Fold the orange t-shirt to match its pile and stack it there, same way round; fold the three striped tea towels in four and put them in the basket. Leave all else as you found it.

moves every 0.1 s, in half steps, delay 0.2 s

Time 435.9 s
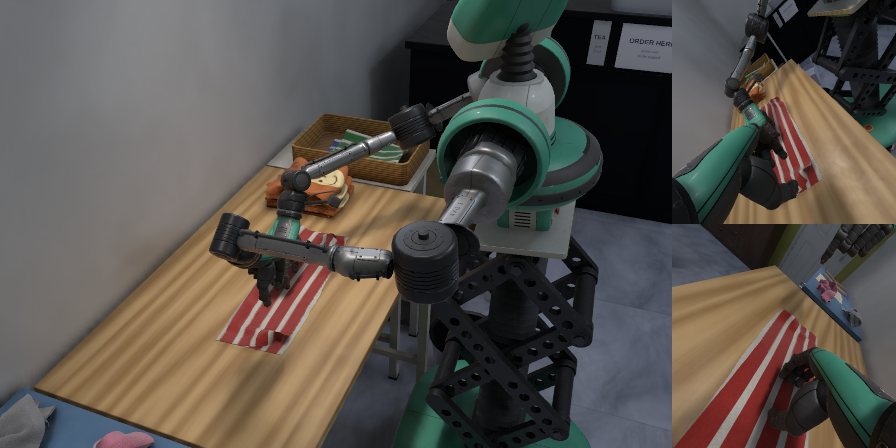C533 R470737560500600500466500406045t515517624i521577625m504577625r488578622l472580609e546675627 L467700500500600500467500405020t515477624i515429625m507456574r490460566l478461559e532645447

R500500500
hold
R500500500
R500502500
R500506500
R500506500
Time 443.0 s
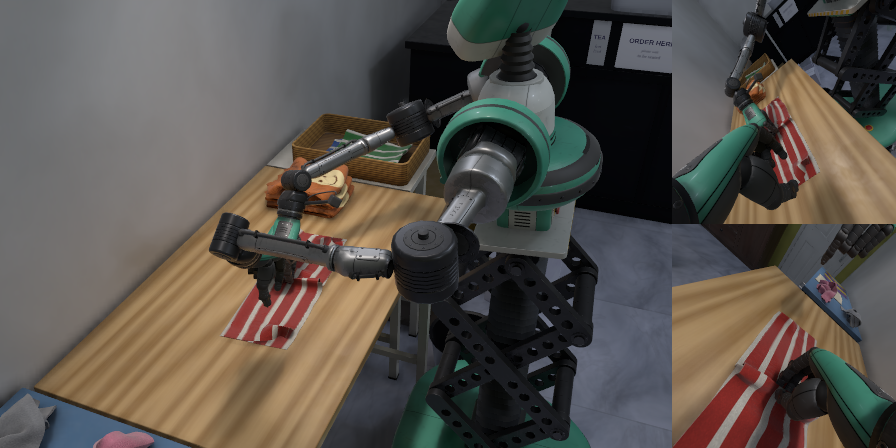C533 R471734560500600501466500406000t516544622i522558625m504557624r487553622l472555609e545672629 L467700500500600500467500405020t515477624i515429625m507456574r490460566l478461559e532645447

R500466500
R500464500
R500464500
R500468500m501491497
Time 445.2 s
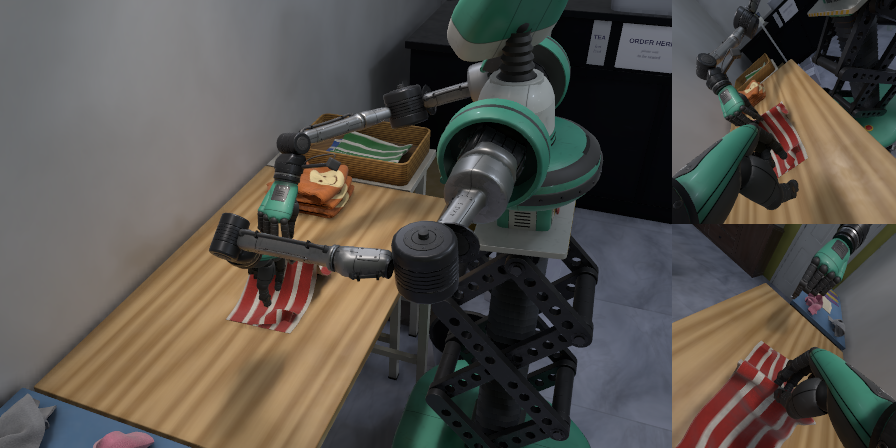C533 R470710560500600500466500406000t518544623i524558626m504557626r487552622l472553609e542662635 L467700500500600500467500405020t515477624i515429625m507456574r490460566l478461559e532645447

R501448501
R501448501
R501450499
R500450497
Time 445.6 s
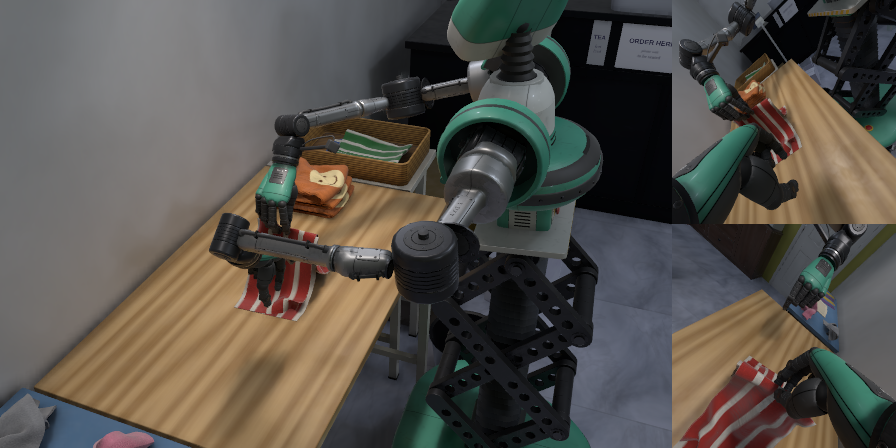C533 R470699560500600501466500406000t518544623i524558626m504557626r487552622l472553609e541658636 L467700500500600500467500405020t515477624i515429625m507456574r490460566l478461559e532645447

R500450500
R500450500
R500450500
R500454500e494472500
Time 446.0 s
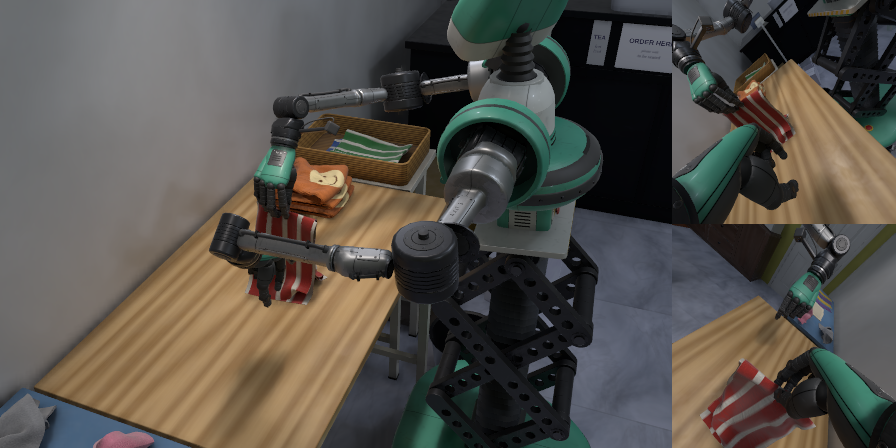C533 R470689560500600501466500406000t518544623i524558626m504557626r487552622l472553609e539654636 L467700500500600500467500405020t515477624i515429625m507456574r490460566l478461559e532645447

R500458500
R500468500
R500478500
R500486500
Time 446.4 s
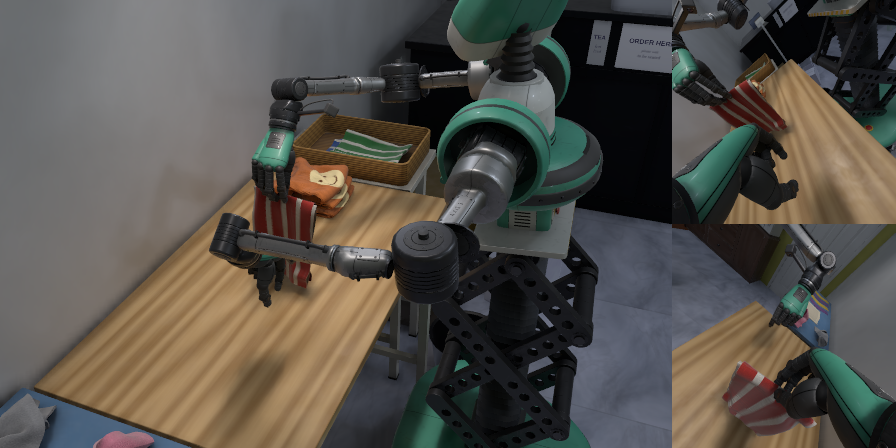C533 R470679560500600501466500406000t518544623i524558626m504557626r487552622l472553609e538649636 L467700500500600500467500405020t515477624i515429625m507456574r490460566l478461559e532645447

hold
hold
hold
hold
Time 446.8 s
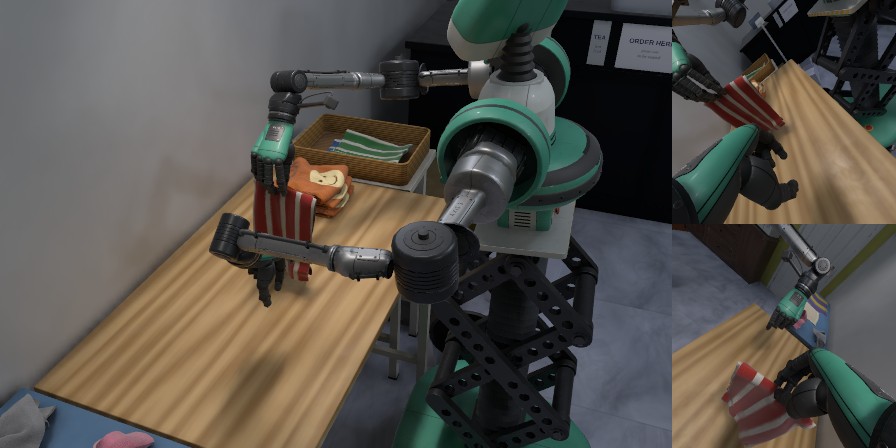C533 R470677560500600501466501406000t518544623i524558626m504557626r487552622l472553609e538648636 L467700500500600500467500405020t515477624i515429625m507456574r490460566l478461559e532645447

hold
hold
hold
hold
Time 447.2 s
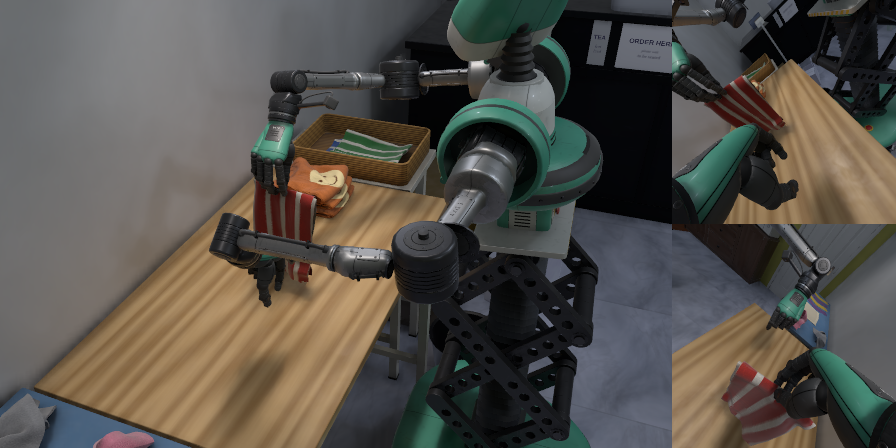C533 R470677560500600501466501406000t518544623i524558626m504557626r487552622l472553609e538648636 L467700500500600500467500405020t515477624i515429625m507456574r490460566l478461559e532645447

hold
hold
hold
hold
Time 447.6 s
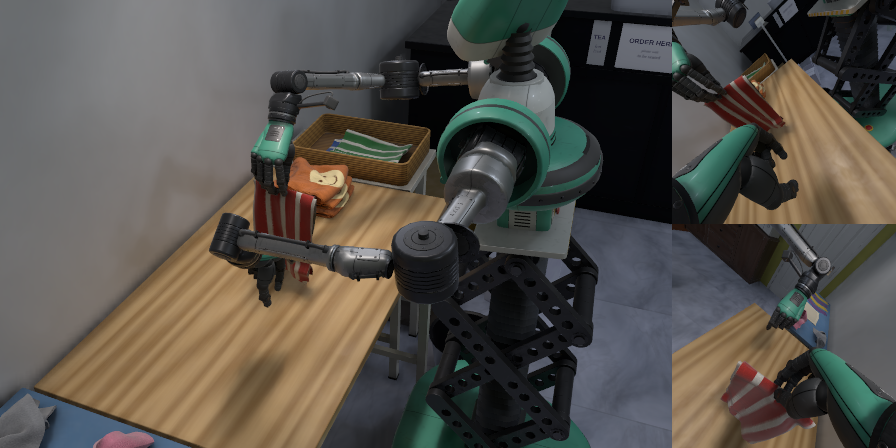C533 R470677560500600501466501406000t518544623i524558626m504557626r487552622l472553609e538648636 L467700500500600500467500405020t515477624i515429625m507456574r490460566l478461559e532645447

hold
hold
hold
hold
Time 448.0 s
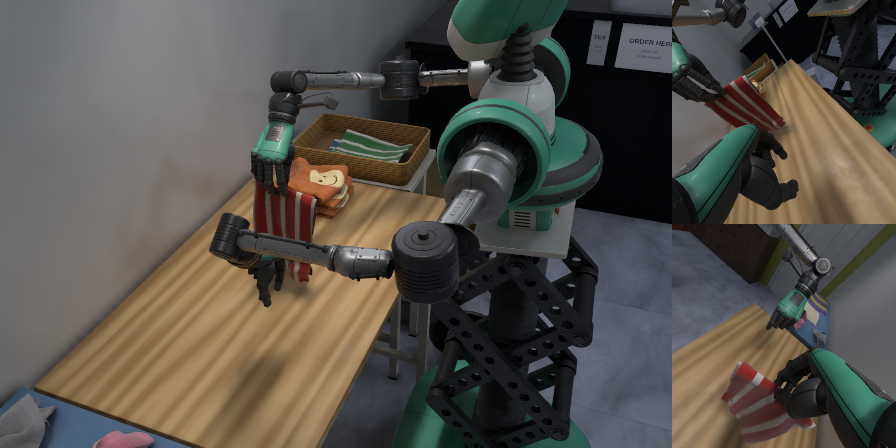C533 R470677560500600501466501406000t518544623i524558626m504557626r487552622l472553609e538648636 L467700500500600500467500405020t515477624i515429625m507456574r490460566l478461559e532645447

hold
hold
hold
hold
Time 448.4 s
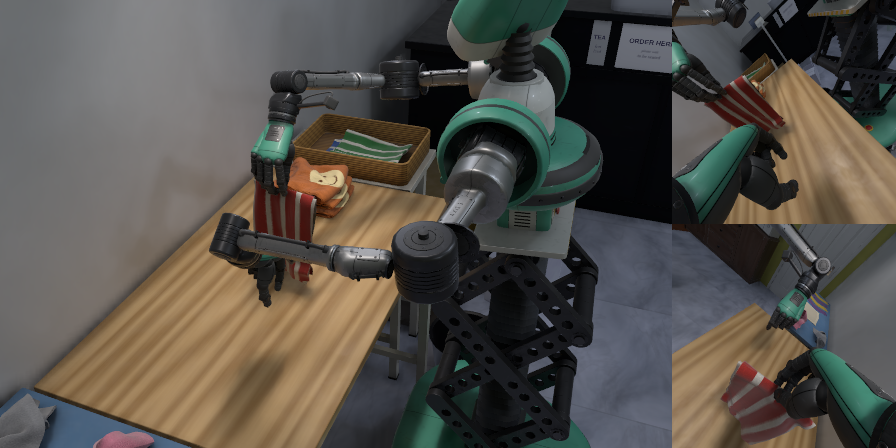C533 R470677560500600501466501406000t518544623i524558626m504557626r487552622l472553609e538648636 L467700500500600500467500405020t515477624i515429625m507456574r490460566l478461559e532645447

R503488508500502500500
R507476519500504500500
R510462531499506499500
R512454538499508499500
R512452543500510500500
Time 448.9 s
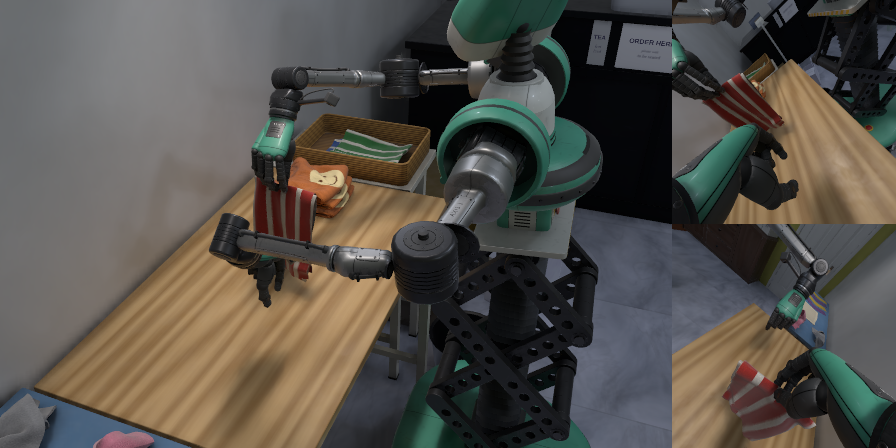C533 R471674563500600501465500406000t518544623i524558626m504557626r487552622l472553609e539647639 L467700500500600500467500405020t515477624i515429625m507456574r490460566l478461559e532645447

R514458547500512500500
R513470555499516499500
R513480560499520499500e527492551
R514488566500520500500
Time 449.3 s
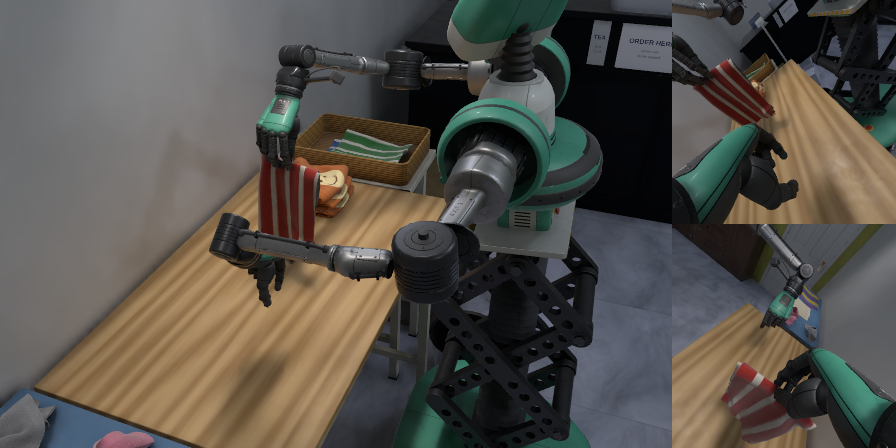C533 R474665572500600500457500410000t518544623i524558626m504557626r487552622l472553609e543644648 L467700500500600500467500405020t515477624i515429625m507456574r490460566l478461559e532645447

R514488566500520500500
R512488564501522499500
R512486564501522499500
R513486563500522500500
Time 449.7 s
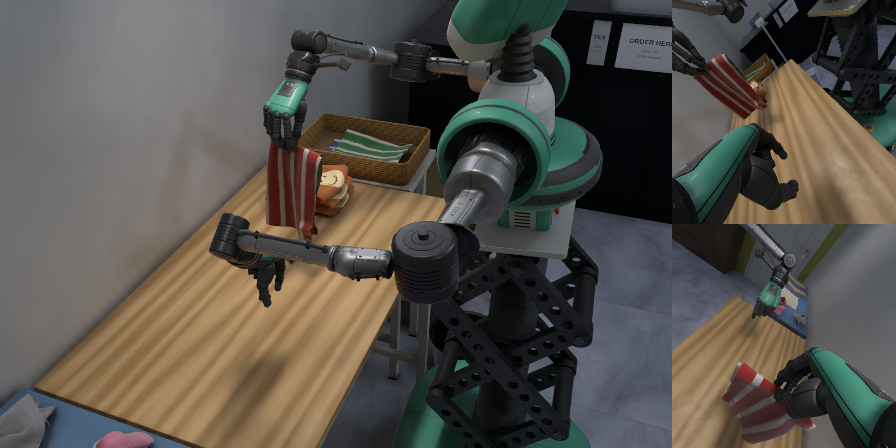C533 R476662588500600500442500419000t518544623i524558626m504557626r487552622l472553609e549644658 L467700500500600500467500405020t515477624i515429625m507456574r490460566l478461559e532645447

R513488563500522500500
R512490564500520500500
R511492566501520499500
R511496566501520499500e536490532
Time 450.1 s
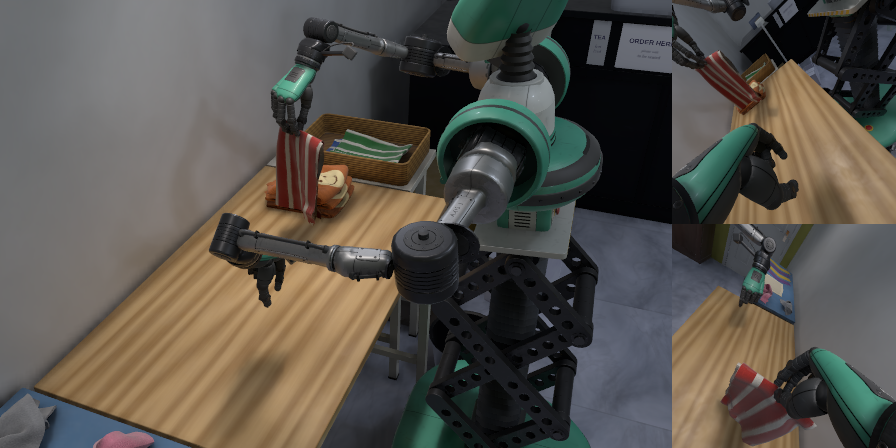C533 R479659602500600499430499429000t517544623i524558626m504557626r487552622l472553609e557644666 L467700500500600500467500405020t515477624i515429625m507456574r490460566l478461559e532645447

R511498566500520500500
R511498566500520500500
R511498566500520500500
R511500566501520499500
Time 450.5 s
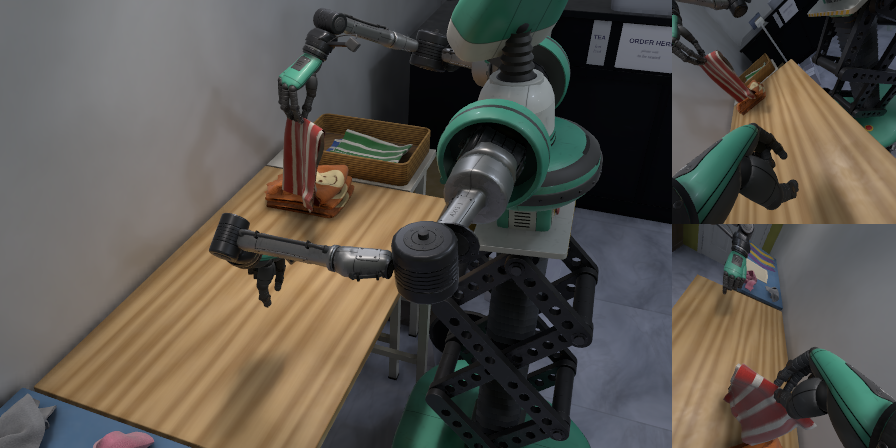C533 R481659614500600500421500439000t517544623i524558626m504557626r487552622l472553609e565643673 L467700500500600500467500405020t515477624i515429625m507456574r490460566l478461559e532645447

R509500565501520499500
R509498565500520500500
R508498566500520500500
R509500567500520500500
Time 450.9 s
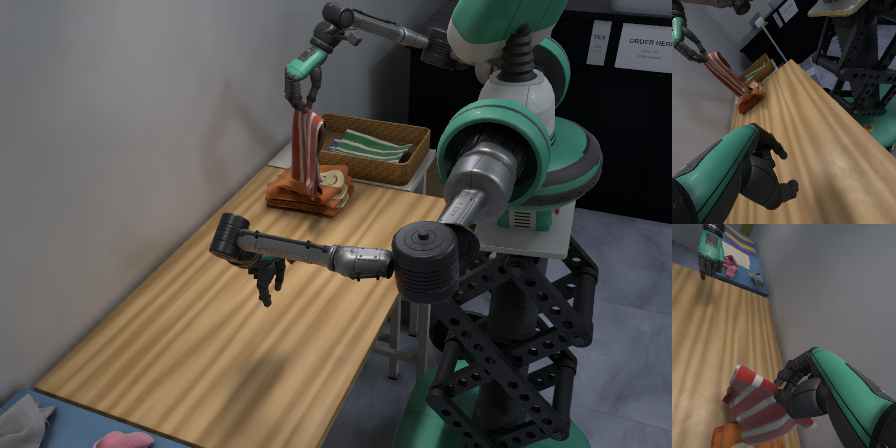C533 R482659628500600500412500452000t517544623i524558626m504557626r487552622l472553609e572643678 L467700500500600500467500405020t515477624i515429625m507456574r490460566l478461559e532645447

R511500566500520500500
R511498566500520500500
R509498565501520499500
R509500565501520499500e530492511
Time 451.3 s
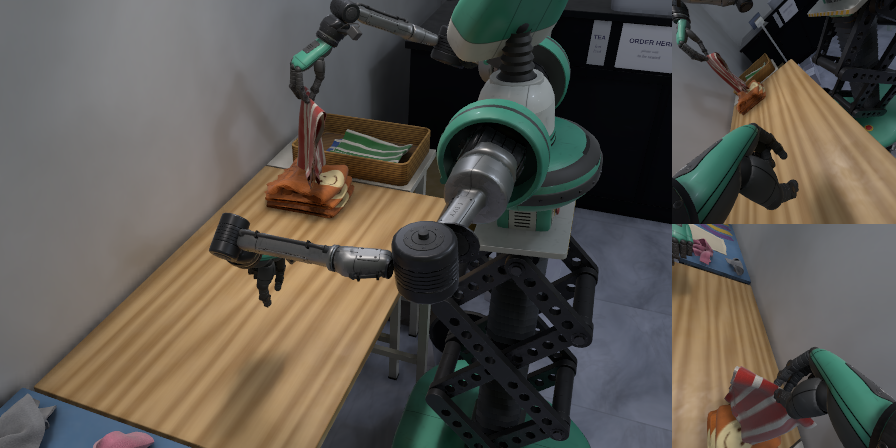C533 R484659643500600499406500465000t517544623i524558626m504557626r487552622l472553609e579643681 L467700500500600500467500405020t515477624i515429625m507456574r490460566l478461559e532645447

R508500566501520501500e530490511
R509498567501520501500
R511500566500520500500
R509500565500520500500
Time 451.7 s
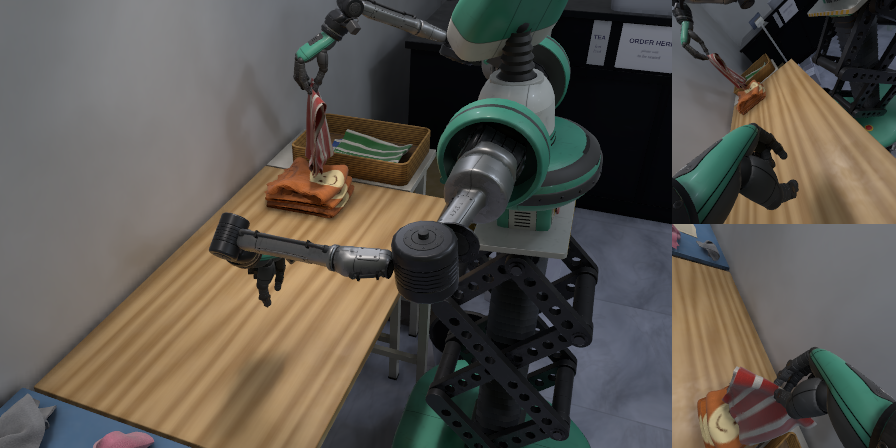C533 R486659657500600500402500480000t517544623i524558626m504557626r487552622l472553609e585642684 L467700500500600500467500405020t515477624i515429625m507456574r490460566l478461559e532645447

R508500566500518500500
R508500566500518500500
R507500568501518499500
R505500566501518499500
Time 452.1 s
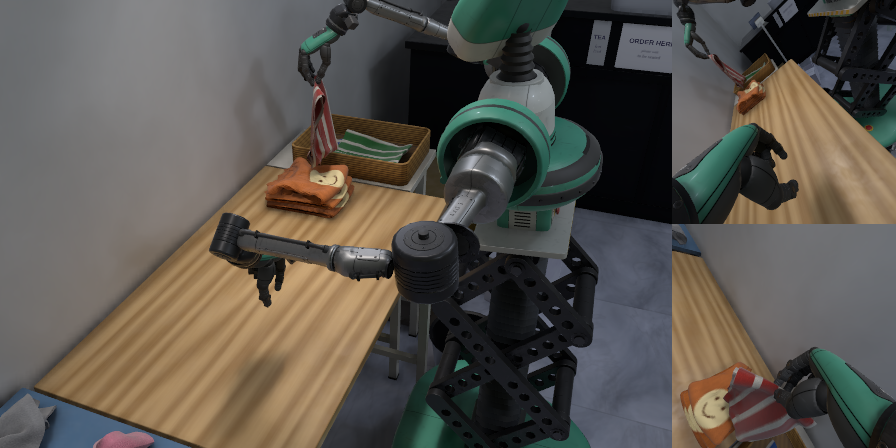C533 R487659671500600499400500494000t517544623i524558626m504557626r487552622l472553609e590642685 L467700500500600500467500405020t515477624i515429625m507456574r490460566l478461559e532645447

R505500566501518501500
R506500565501518501500
R506500565500516500500
R506500565500516500500
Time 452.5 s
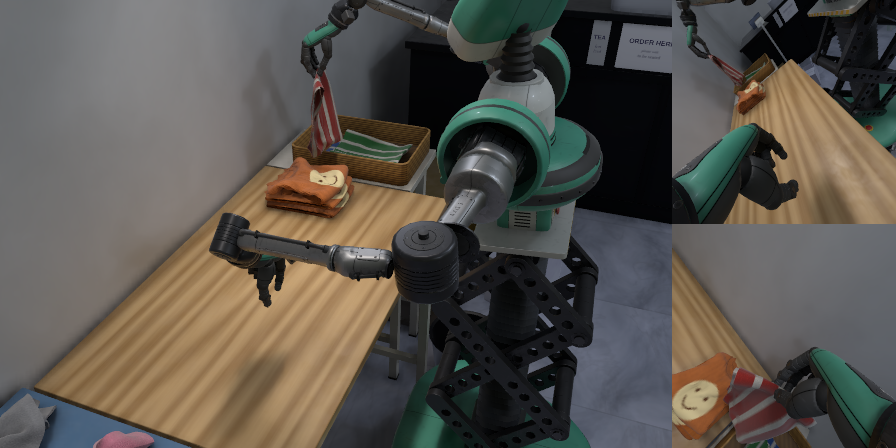C533 R488659688500600500400500509000t517544623i524558626m504557626r487552622l472553609e591641685 L467700500500600500467500405020t515477624i515429625m507456574r490460566l478461559e532645447

R505500566500518500500
R505500566500518500500e500490500
R506500565503518500500
R508500566503518500500
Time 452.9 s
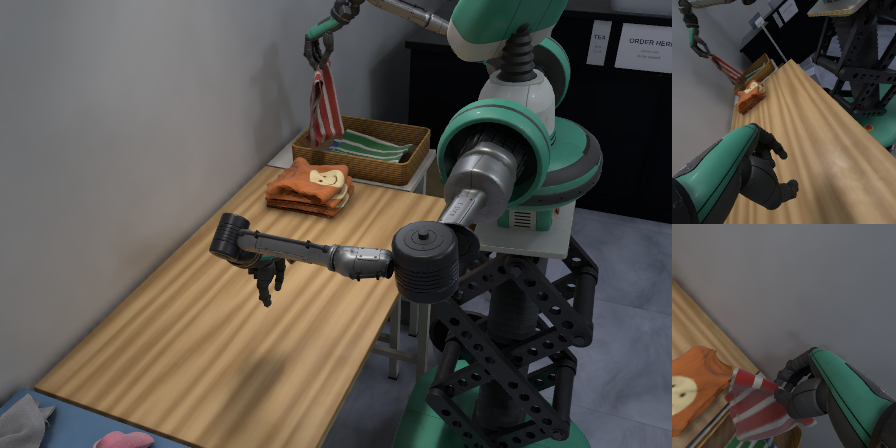C533 R489659700500600499402500520000t517544623i525558626m504557626r487552622l472553609e591640685 L467700500500600500467500405020t515477624i515429625m507456574r490460566l478461559e532645447

R506502565500518500500
R506510562500516500500
R506520559501514501500
R506524554501510501500
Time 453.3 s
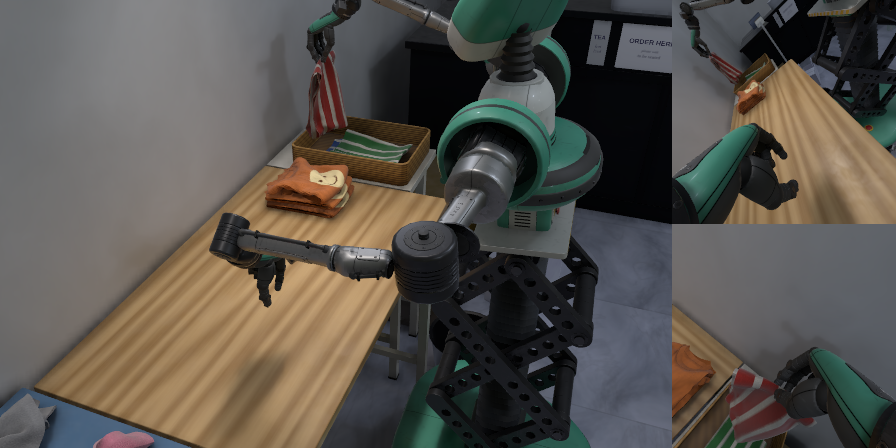C533 R490660714500600499405500533000t517544623i525558626m504557626r487552622l472553609e589640685 L467700500500600500467500405020t515477624i515429625m507456574r490460566l478461559e532645447

R505524545500508500500
R505520534501506499500
R504514522
R502506510501502501500
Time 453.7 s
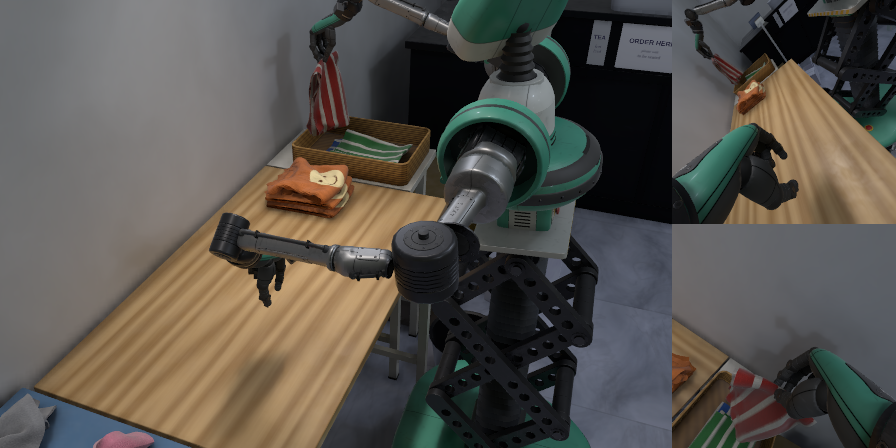C533 R491665725500600499408501539000t517544623i525558626m504557626r487552622l472553609e587641684 L467700500500600500467500405020t515477624i515429625m507456574r490460566l478461559e532645447

hold
hold
hold
hold
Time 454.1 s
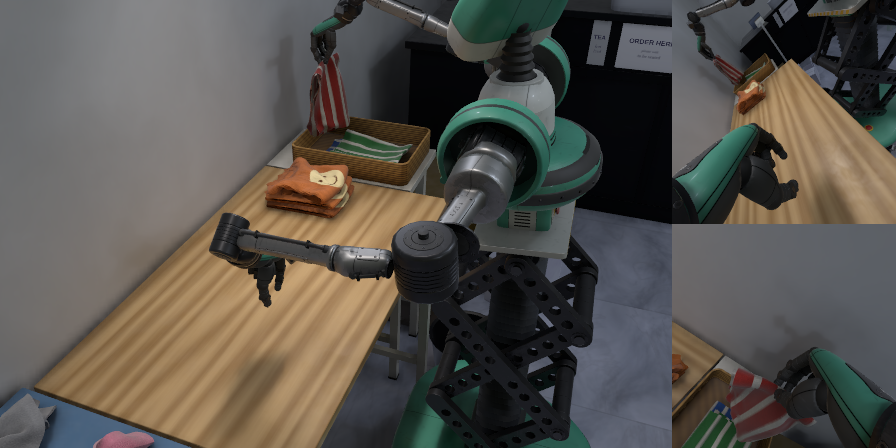C533 R491666727500600500409500540000t517544623i525558626m504557626r487552622l472553609e588641684 L467700500500600500467500405020t515477624i515429625m507456574r490460566l478461559e532645447

hold
hold
hold
hold
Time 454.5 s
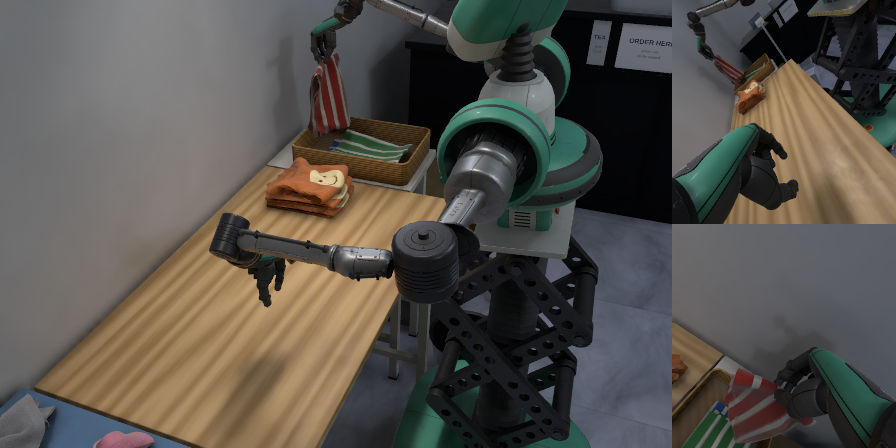C533 R491666727500600500409500540000t517544623i525558626m504557626r487552622l472553609e588641684 L467700500500600500467500405020t515477624i515429625m507456574r490460566l478461559e532645447

hold
hold
hold
hold
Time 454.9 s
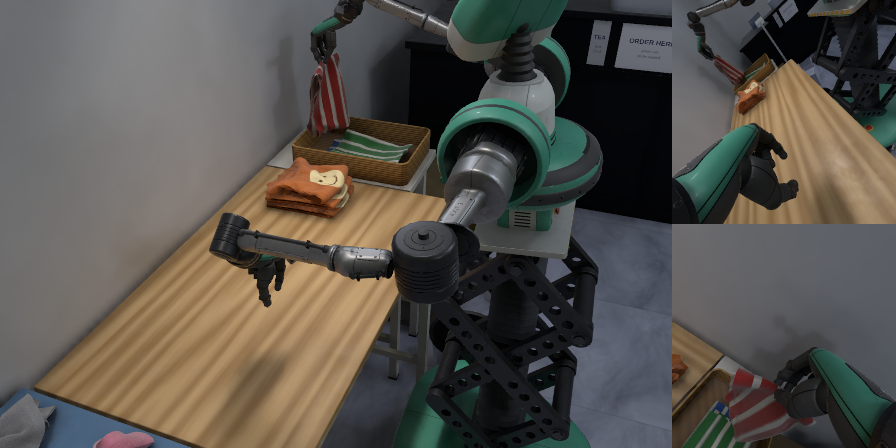C533 R491666727500600500409500540000t517544623i525558626m504557626r487552622l472553609e588641684 L467700500500600500467500405020t515477624i515429625m507456574r490460566l478461559e532645447

hold
hold
hold
hold
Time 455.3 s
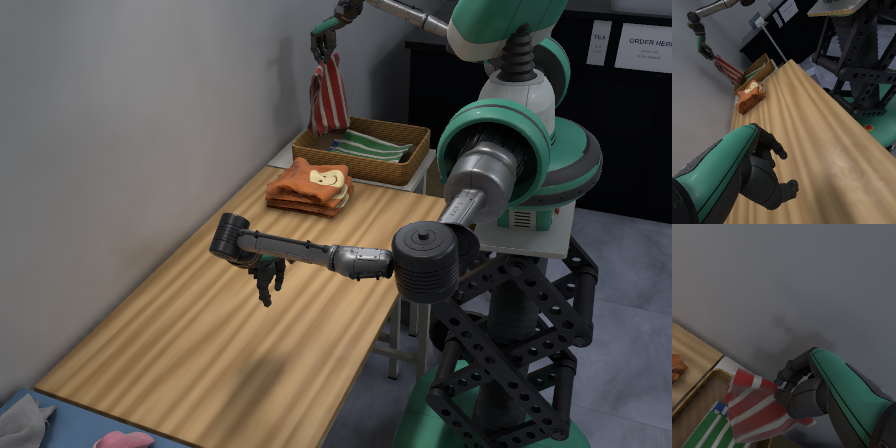C533 R491666727500600500409500540000t517544623i525558626m504557626r487552622l472553609e588641684 L467700500500600500467500405020t515477624i515429625m507456574r490460566l478461559e532645447

hold
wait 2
R496506504499502499500
R489514509
R482522511500502500500
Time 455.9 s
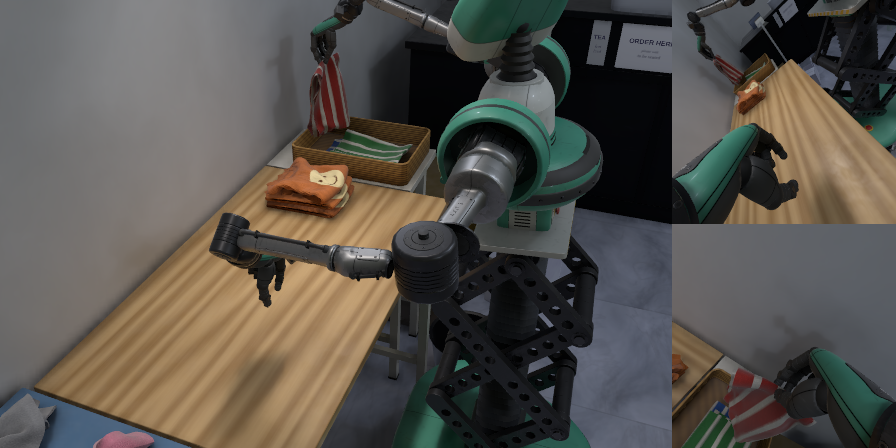C533 R491667727500600500409500541000t517544623i525558626m504557626r487552622l472553609e587641684 L467700500500600500467500405020t515477624i515429625m507456574r490460566l478461559e532645447

R480528514
R482534511500502500500
R492536506
R507530498
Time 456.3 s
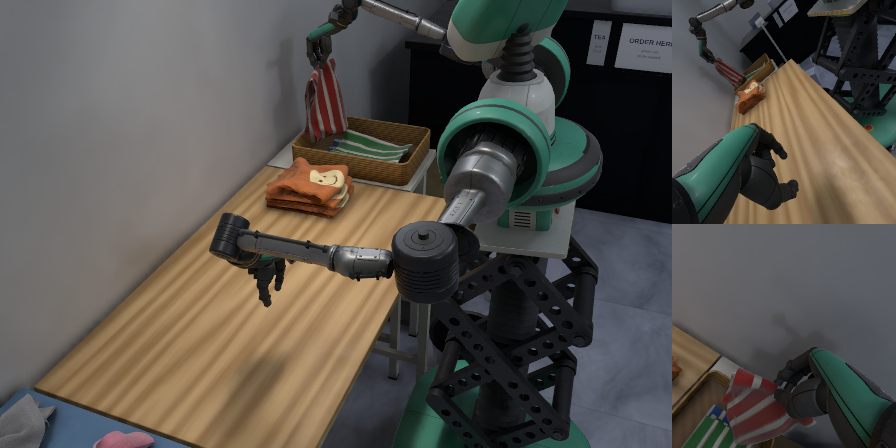C533 R487674730500600499409501542000t517544623i525558626m504557626r487552622l472553609e582642682 L467700500500600500467500405020t515477624i515429625m507456574r490460566l478461559e532645447

R522520493
R533514487
R539510484
R540506482e556496513
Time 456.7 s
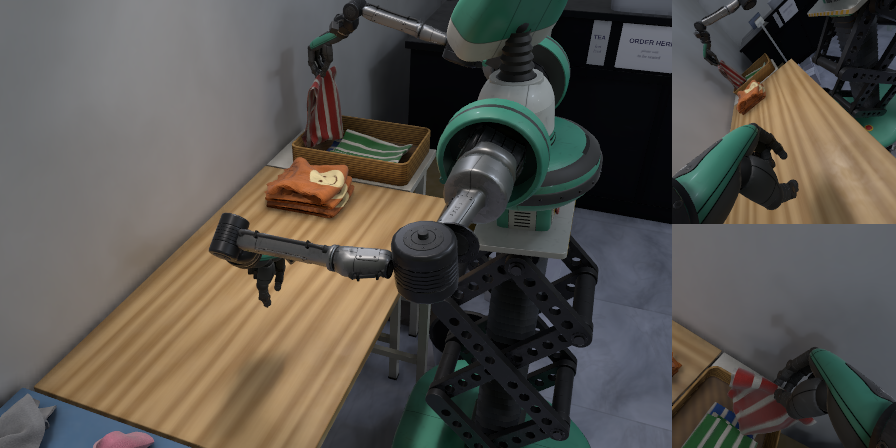C533 R491678729500600500409500542000t517544623i525558626m504557626r487552622l472553609e588645684 L467700500500600500467500405020t515477624i515429625m507456574r490460566l478461559e532645447

R540504482500500500500
R539504484
R539506484
R539510484
